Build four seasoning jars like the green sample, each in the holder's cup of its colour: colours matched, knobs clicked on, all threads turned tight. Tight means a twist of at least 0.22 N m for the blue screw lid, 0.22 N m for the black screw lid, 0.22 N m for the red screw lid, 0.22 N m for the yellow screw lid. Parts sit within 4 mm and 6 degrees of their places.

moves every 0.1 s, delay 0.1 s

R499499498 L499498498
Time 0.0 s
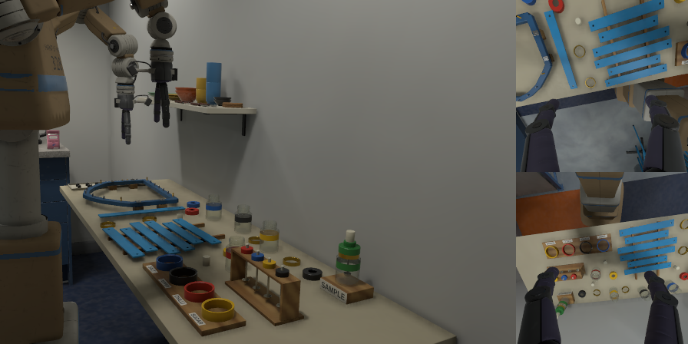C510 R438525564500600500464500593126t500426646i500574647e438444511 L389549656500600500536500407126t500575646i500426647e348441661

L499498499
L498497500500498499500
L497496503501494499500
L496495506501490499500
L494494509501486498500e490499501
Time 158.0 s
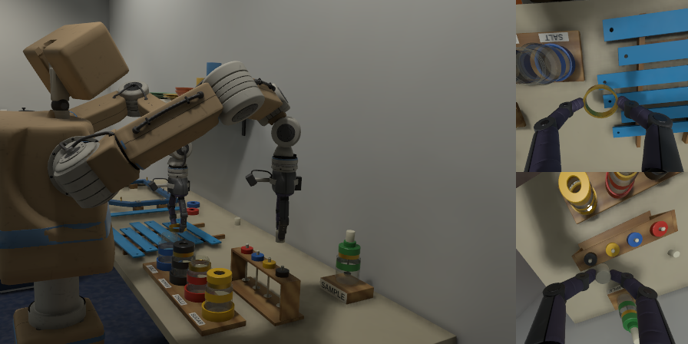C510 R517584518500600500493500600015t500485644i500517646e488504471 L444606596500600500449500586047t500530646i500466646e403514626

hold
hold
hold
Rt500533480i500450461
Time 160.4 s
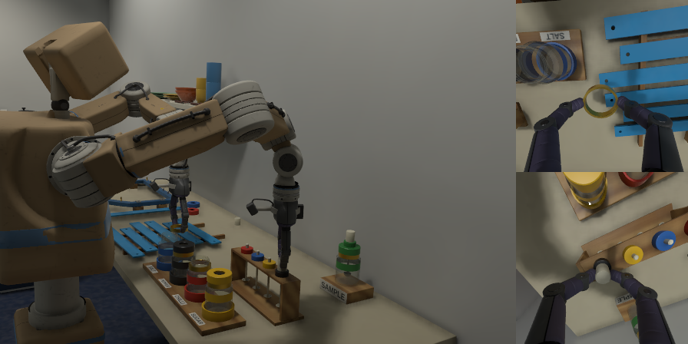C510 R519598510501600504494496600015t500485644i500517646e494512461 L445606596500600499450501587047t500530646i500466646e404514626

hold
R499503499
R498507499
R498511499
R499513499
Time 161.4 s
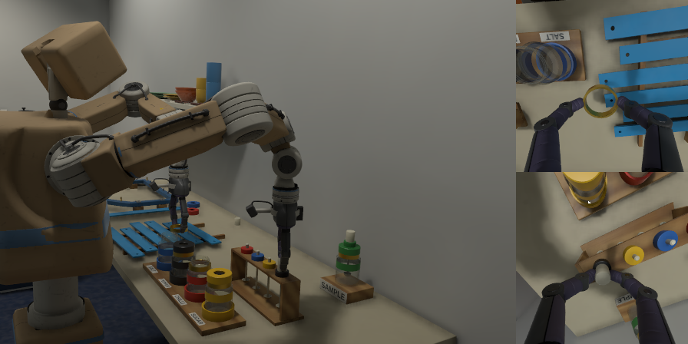C510 R519599511502600504494496600014t500485644i500516645e494513462 L444606596500600499450501587047t500530646i500466646e405515626

R498505499
R499499499
R498494499
R498488499
R498484499i500446453
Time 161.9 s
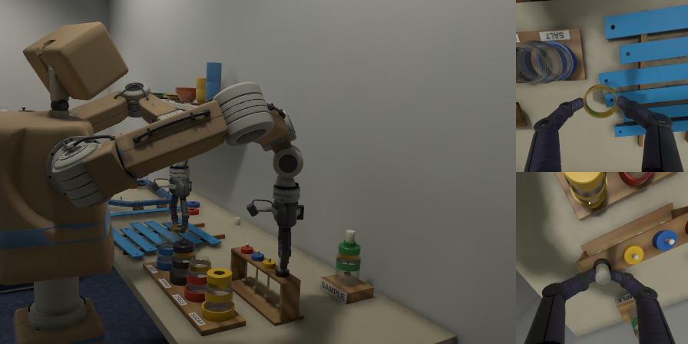C510 R519598511501600504493496600014t500485644i500516645e494512461 L445606596500600499450501587047t500530646i500466646e404515626

R498484499
R498490500
hold
hold
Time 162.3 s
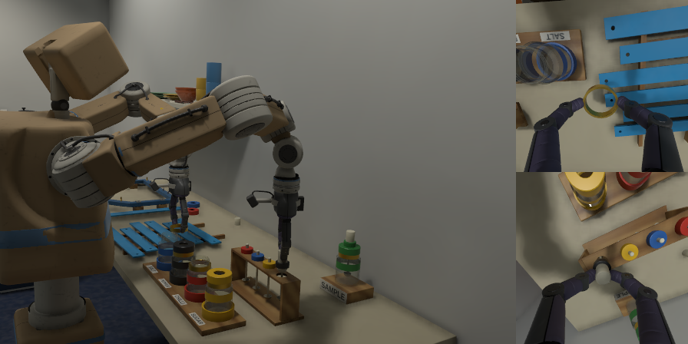C510 R519593510501600504494496600014t500485644i500516645e493510461 L445606596500600499450501587047t500530646i500466646e404514626

hold
R498489500501500499500e496493501 L498481496
R498478500502500499500 L498464490
R498470499 L496460476
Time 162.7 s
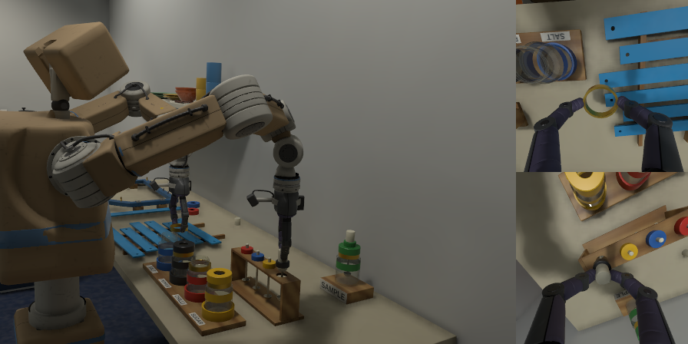C510 R519592511501600504494496600014t500485644i500516645e492509461 L445604596500600499450501587047t500530646i500466646e404513625

R498470499 L495470463e505477477
R499470500 L495484454e511481470
R498471500e489483509 L494497451499500501500e516492470
R494469503500496500500e485479510 L494512459
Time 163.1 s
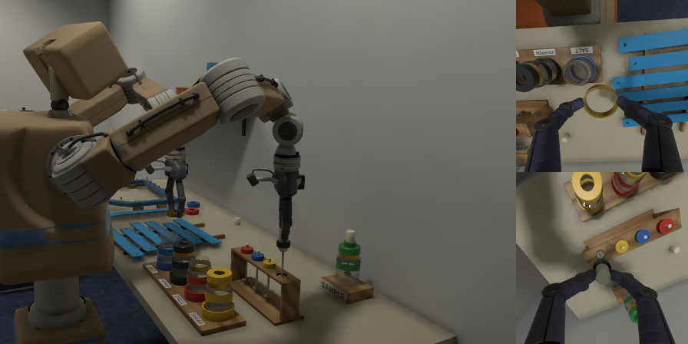C510 R519580510502600506494495600014t500485644i500516645e488502460 L444591582501600500450500587047t500530646i500466646e405503617

R488467507500491500500e483479511 L496520474
R476471515500488500500 L497515488
R465477521499488500500 L498505497
R459484524499490500500e484485511
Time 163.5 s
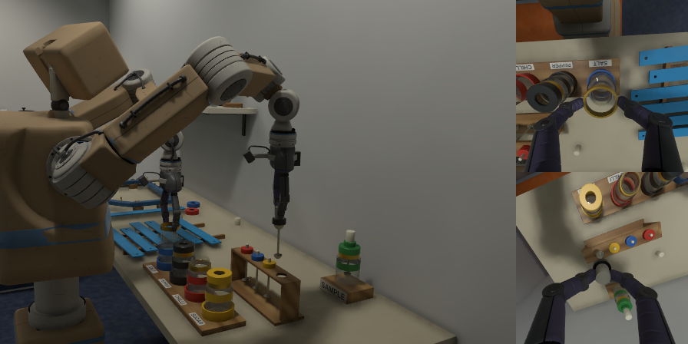C510 R516568512501600506485494599014t500485644i500516645e482494463 L443597569500600499450500587047t500530646i500466646e412506610

R456490525500491500500e486487511
R455494526500492500500
R456497526500492501500
R457501526501491501500
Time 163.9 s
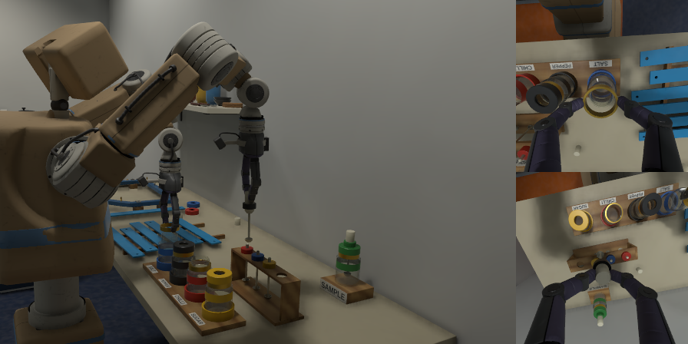C510 R496563523501600505469496595014t500485644i500516645e475488467 L443597569500600499450501587047t500530646i500466646e412506610

R458505525501490501500
R467512519501489501500
R477517513501489500500
R487512507500492500500
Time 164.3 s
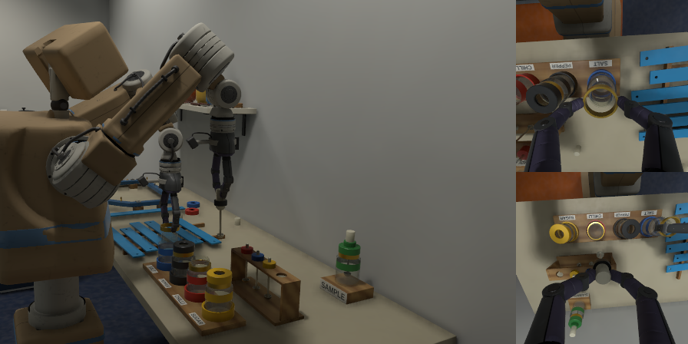C510 R479565533500600506456495590014t500485644i500516645e474488473 L443597569500600499450501587047t500530646i500466646e412506610

hold
R499499500
R499499499501500501500
hold
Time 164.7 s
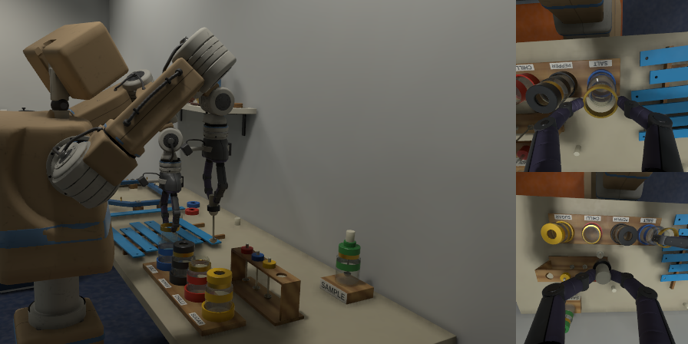C510 R476569535500600505450495586014t500485644i500516645e475490476 L443597569500600499450501587047t500530646i500466646e412506610

hold
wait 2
R500499500 L498499500
L498499501
hold
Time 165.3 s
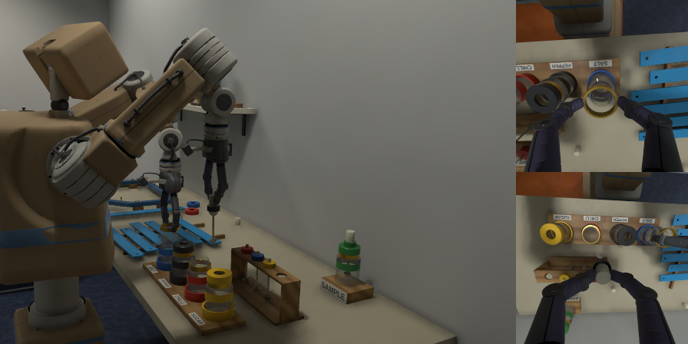C510 R477569535499600506450494586014t500485644i500516645e475490475 L443597569500600499450501587047t500530646i500466646e412506610

hold
hold
L499503499
L499508498
L499512499
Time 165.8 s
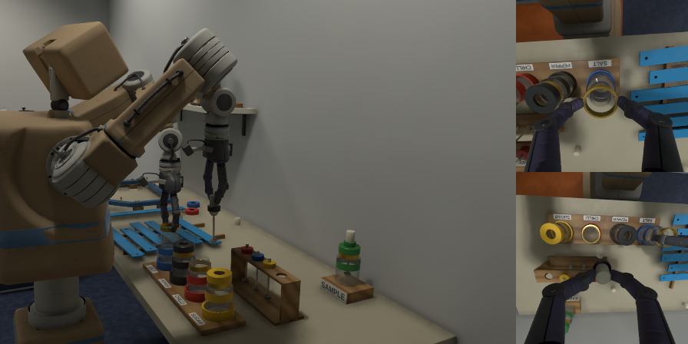C510 R477569535499600506450494586014t500485644i500516645e475490475 L443598570500600499450501587047t500530646i500466646e412506610

L499513499500500499500
L499515500
L499515500
L499509500
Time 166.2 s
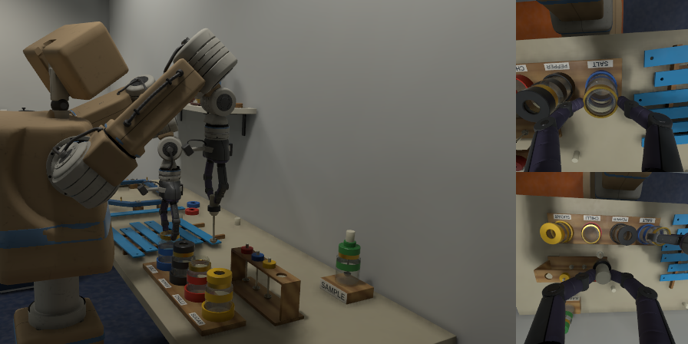C510 R477569535499600506450494586014t500485644i500516645e475490475 L443604569500600499450501587047t500530646i500466646e414510610

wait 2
Lt500482495i500530491
Lt500494499i500511498
L499498499t500501500i500499500
R497498501 L499496500t500503500i500497500
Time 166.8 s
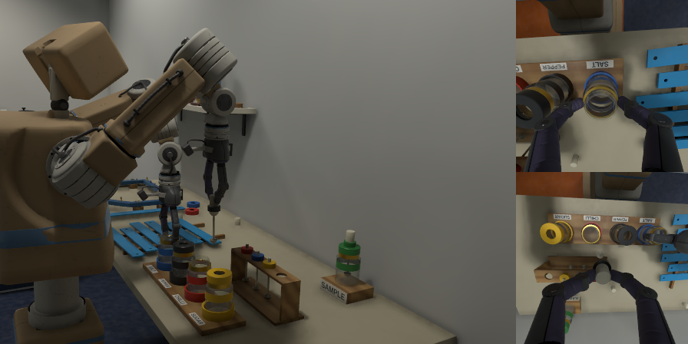C510 R477569535499600506450494586014t500485644i500516645e475490475 L443606569501600499450501587048t500531646i500466646e415512610

R485495507 L499484500t500504500i500495500
R471493515e487494516 L500472502501502497500t500513500i500489500
R462493521 L508471512503509487500i500491500
R460497522499500500500 L519479524505515478500t500507500i500496500
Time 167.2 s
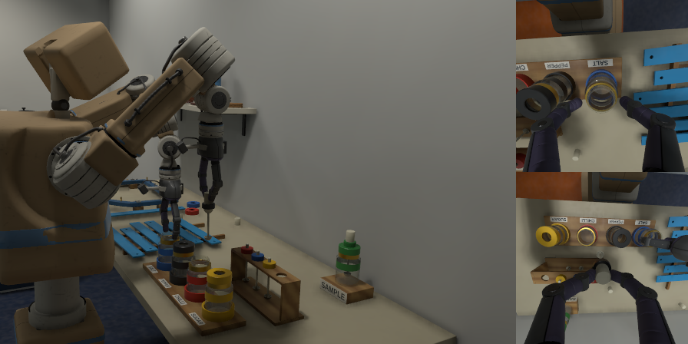C510 R471567538499600506450494586014t500485644i500516645e472489478 L443601570502600499451502587060t500537646i500460647e413508611

R467506518499500501500 L527493533505515479500e481496523
R478514513 L532504537505512483500
R490510506 L534511536505509487500
R496503500 L533514536505508488500
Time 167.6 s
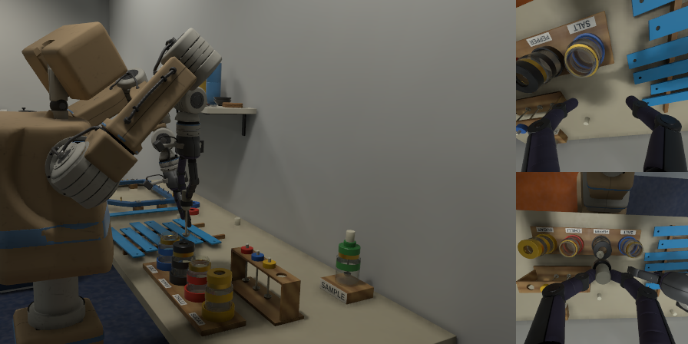C510 R457570546499600505450495586014t500485644i500516645e468490487 L454597583530595503471506595072t500544646i500456647e405506619

L532516535505507488500
L531516534505507488500e496523519
R499499499500500501500 L525514528504506490500e496519515
Rt500539474i500446452 L519511521504504492500
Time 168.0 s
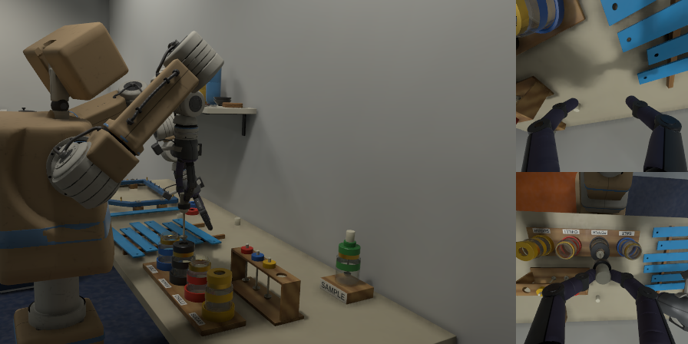C510 R457571546498600505450495586014t500485644i500516645e468490488 L468603598545589506482503598072t500544646i500456647e403515628

L510506511503502495500
hold
hold
hold
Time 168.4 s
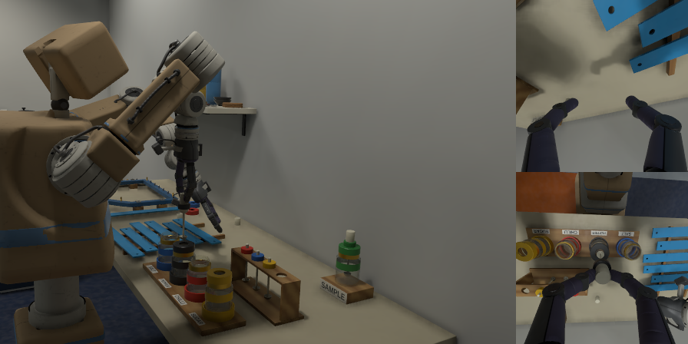C510 R457571546497600505450495586014t500485644i500516645e468490488 L473606604552585507486500599072t500544646i500456647e402519630

hold
hold
R500499498t500538474i500447453 L500499498
hold
R500499498
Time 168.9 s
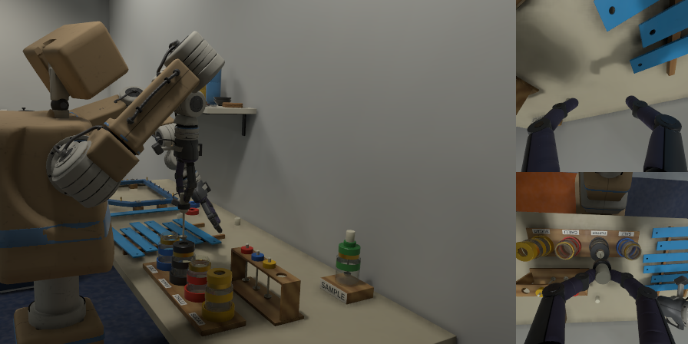C510 R457571546497600505450495586014t500485644i500516645e468490488 L473606604552585507486500599072t500544646i500456647e402519630

hold
hold
R499503499500500499500
R499507500
R499512499
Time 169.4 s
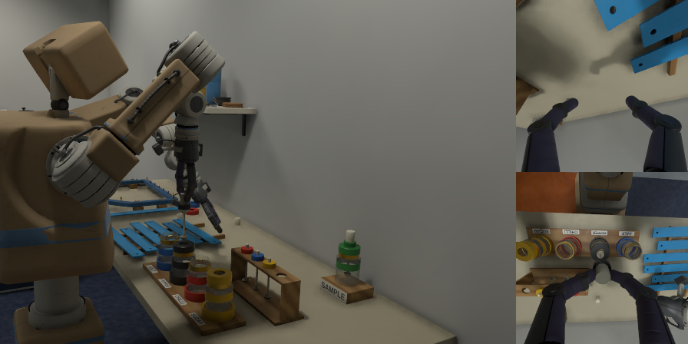C510 R457571546498600505450495586014t500485644i500516645e469490488 L473606604552585507486500599072t500544646i500456647e402519630

R499517499
R500522499
R500527498
R499529498
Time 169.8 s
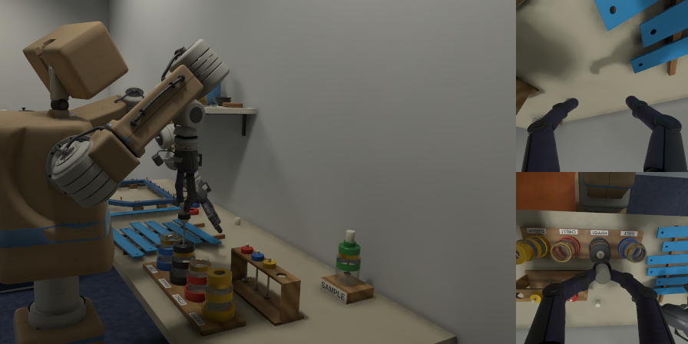C510 R457579546498600505450495586014t500485644i500516645e471494490 L473606604552585507486500599072t500544646i500456647e402519630

R499528499
R499525499e505513508
R499521498
R499511498
